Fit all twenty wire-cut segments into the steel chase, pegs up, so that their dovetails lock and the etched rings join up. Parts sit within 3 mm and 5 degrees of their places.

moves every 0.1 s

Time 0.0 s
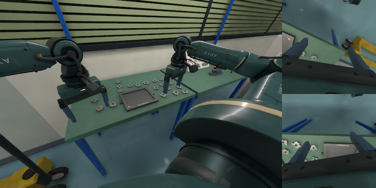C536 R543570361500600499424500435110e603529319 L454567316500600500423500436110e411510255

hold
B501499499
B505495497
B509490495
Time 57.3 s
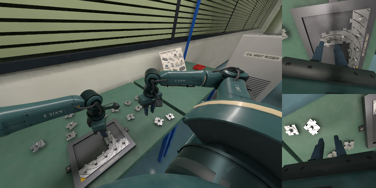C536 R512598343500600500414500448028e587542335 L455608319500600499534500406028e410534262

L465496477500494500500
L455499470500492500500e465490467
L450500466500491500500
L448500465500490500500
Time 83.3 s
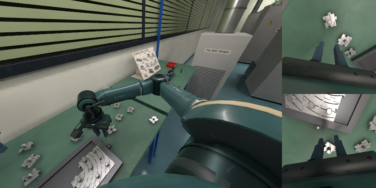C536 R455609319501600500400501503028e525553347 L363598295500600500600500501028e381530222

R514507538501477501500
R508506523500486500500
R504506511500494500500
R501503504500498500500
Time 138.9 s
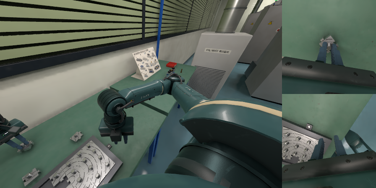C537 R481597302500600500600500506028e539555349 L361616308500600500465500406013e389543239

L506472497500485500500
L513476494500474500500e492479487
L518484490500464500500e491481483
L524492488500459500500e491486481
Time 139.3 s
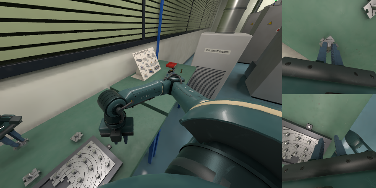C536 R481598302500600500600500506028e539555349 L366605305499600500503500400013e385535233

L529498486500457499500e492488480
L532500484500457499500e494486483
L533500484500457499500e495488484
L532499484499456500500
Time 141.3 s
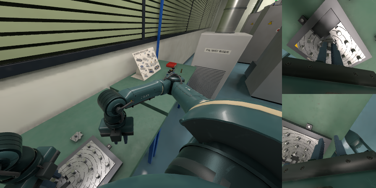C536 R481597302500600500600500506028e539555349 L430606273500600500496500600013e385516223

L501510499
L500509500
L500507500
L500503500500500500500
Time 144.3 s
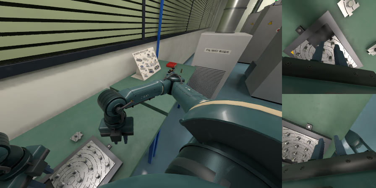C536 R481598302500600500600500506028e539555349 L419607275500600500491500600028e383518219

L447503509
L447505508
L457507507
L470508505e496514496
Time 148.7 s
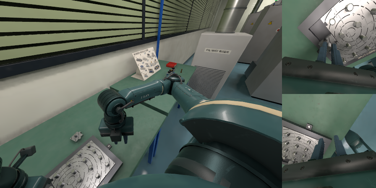C536 R481597302500600500600500506028e539555349 L424611265500600500600500507013e380524212

L500502500499502500500
L500503501
L500503500
L500503500500499500500
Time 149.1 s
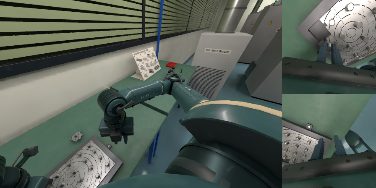C536 R481597302500600500600500506028e539555349 L424612265500600499600500506013e380525213

L500503500
L500504499
L500505499
L500505500
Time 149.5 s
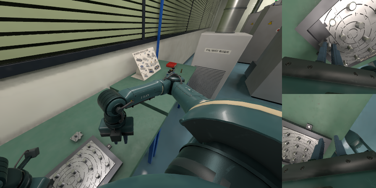C536 R481597302500600500600500506028e539555349 L424614265500600499600500506013e380526213

L500504500500500500515
hold
hold
hold
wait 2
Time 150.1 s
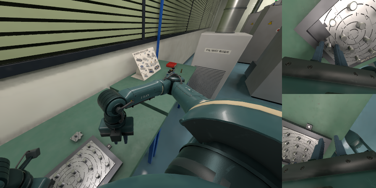C536 R481597302500600500600500506028e539555349 L424615265500600500600500506028e380526214

L500496500
L500490500
L500485502
L500484505
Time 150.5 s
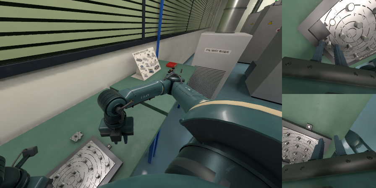C536 R481597302500600500600500506028e539555349 L424612265500600500600500506028e380525213

L498487515e503491507
L495491528e506493519
L493496543e509498531
L492499554
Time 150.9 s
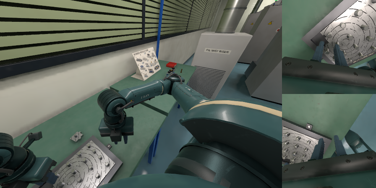C536 R481597303500600500600500506028e539555349 L422607274500600499600500506028e382522221

L491500559
L491500561501500500500
L491502561
L491505559
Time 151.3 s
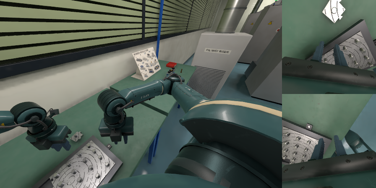C536 R481597302500600500600500506028e539555349 L418607304500600499600500507028e390527239

L492508548
L494508536
L496507521
L498505509
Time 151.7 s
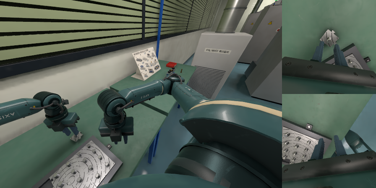C537 R481597302500600500600500506028e539555349 L416610320500600499600500507028e397533251

L499503503
hold
hold
hold
hold
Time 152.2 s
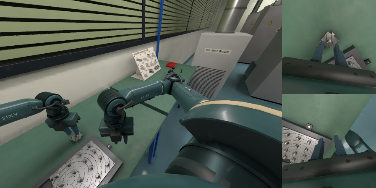C536 R481597302500600500600500506028e539555349 L415611321500600500600500507028e398534251

L500505500
L500510500
L500513500
L500513500
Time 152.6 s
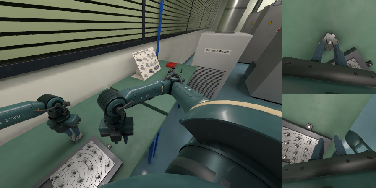C536 R481597302500600500600500506028e539555349 L415614321500600500600500507028e398536252

L500509500
L500505500500500500472
hold
L500501500
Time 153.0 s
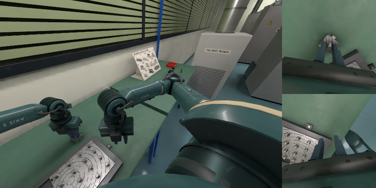C536 R481597302500600500600500506028e539555349 L415617321500600500600500507019e398537252

hold
L500499500
L500493500
L500484498
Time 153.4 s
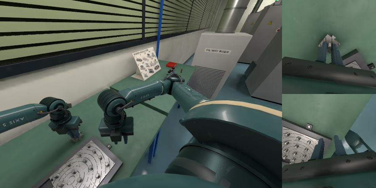C537 R481597302500600500600500506028e539555349 L416617321500600500600500507013e398537252

L498475490501501500500
L496472480501502500500e486477481
L494477464500504500500e480475469
L493485449499506500500
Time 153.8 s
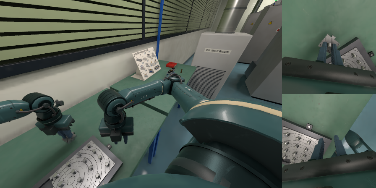C536 R481598302500600500600500506028e539555349 L414607314500600501600500504013e392528243

L493492440499508499500
L495497438499510499500
L500500438499509500500
L506501443499508500500
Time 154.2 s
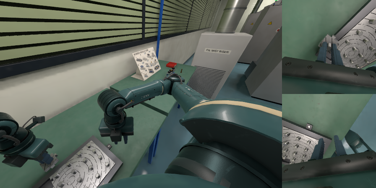C536 R481598302500600500600500506028e539555349 L412604285500600500599500490013e382524220

L509504456499506500500
L509507472500503500500
L505510485
L502511495
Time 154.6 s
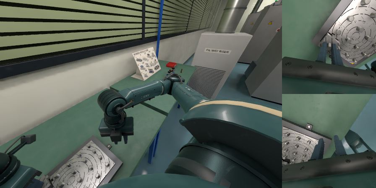C536 R481598302500600500600500506028e539555349 L415607271500600501599500484013e379525210

L500509499499501500500
L500507500e501501505
Le501499503
hold
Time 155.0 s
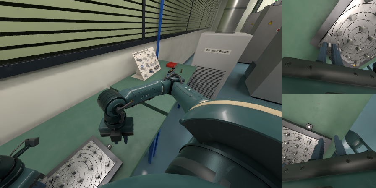C536 R481598302500600500600500506028e539555349 L415611270500600500599500483013e379526211

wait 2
L500500500
hold
L500501500500501499500
L500503501
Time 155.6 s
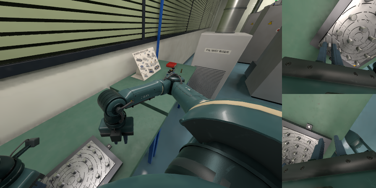C536 R481598302500600500600500506028e539555349 L415611271500600500599500483013e379526211

L500504501500500500500
L500504500
L500504500
L500504500
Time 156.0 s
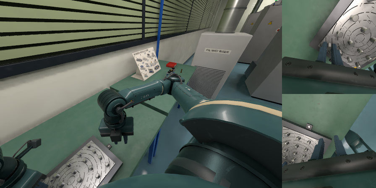C536 R481598302500600500600500506028e539555349 L415613271500600500599500483013e379527212

L500504500
L500504500
L500503500500499500515
hold
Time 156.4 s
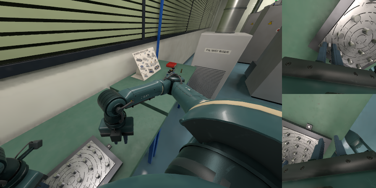C536 R481598302500600500600500506028e539555349 L415615271500600500599500483014e379528213

hold
hold
hold
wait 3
L500495500
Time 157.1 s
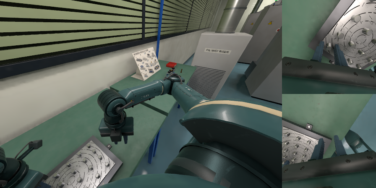C536 R481598302500600500600500506028e539555349 L415615271500600500599500484028e379528213

L500489500
L500483499
L498479495
L493476486
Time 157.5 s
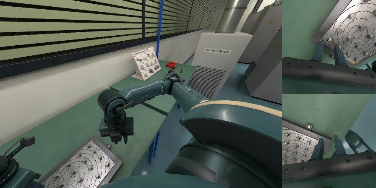C537 R481598302500600500600500506028e539555349 L414606269500600500599500484028e379525209

L488474475e500487464
L483471464e501492448
L480470456e504501436
L481473457e508506439
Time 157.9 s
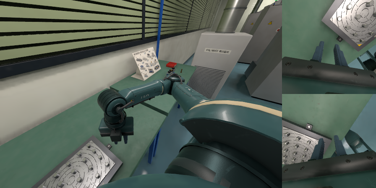C536 R481597303500600500600500506028e539555349 L406593252500600500599500484028e380522187

L483477464500501500500
L489484476
L494492487499500500500
L497497495
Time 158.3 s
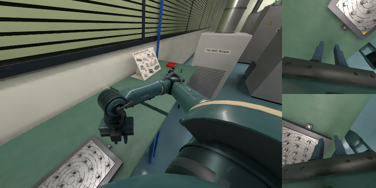C536 R481597303500600500600500506028e539555349 L402587243500600501599500483028e384526170

hold
hold
hold
hold
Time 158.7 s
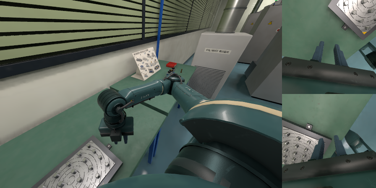C536 R481597302500600500600500506028e539555349 L402587243500600500599500483028e384526170

hold
hold
hold
hold
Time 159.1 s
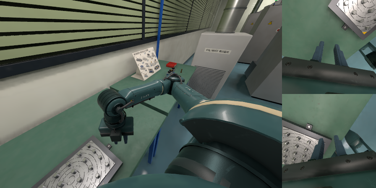C536 R481597302500600500600500506028e539555349 L402587243500600500599500483028e384526170

done
